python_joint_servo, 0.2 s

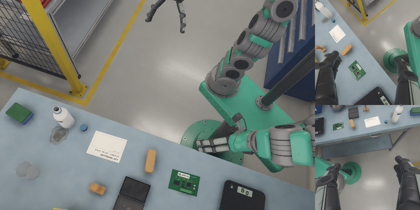R joints 53 -3 16 23 3 32 14, 301 -442 317, 47 33 -82, 49 -87 -6, 126, tips 0 -73 146, 12 72 147, -12 72 147. L joints -19 -4 15 28 -3 20 13, 414 13 250, 14 -52 -84, -97 8 -22, 126, tips 0 75 145, 12 -74 147, -12 -74 147. Camera 737 59 943, -29 -33 -90, -81 58 6
right.servo_j([0.924, -0.059, 0.281, 0.403, 0.052, 0.552, 0.242])
right.gripper.move(0.126)
right.move_thumb(0.000, -0.073, 0.146)
right.move_index(0.012, 0.072, 0.147)
right.move_middle(-0.012, 0.072, 0.147)
left.servo_j([-0.331, -0.070, 0.258, 0.487, -0.055, 0.357, 0.232])
left.gripper.move(0.126)
left.move_thumb(0.000, 0.075, 0.145)
left.move_index(0.012, -0.074, 0.147)
left.move_middle(-0.012, -0.074, 0.147)

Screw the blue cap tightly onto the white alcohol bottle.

right.servo_j([0.847, -0.057, 0.268, 0.413, 0.045, 0.517, 0.177])
right.gripper.move(0.122)
right.move_thumb(0.000, -0.069, 0.145)
right.move_index(0.012, 0.068, 0.146)
right.move_middle(-0.012, 0.068, 0.146)
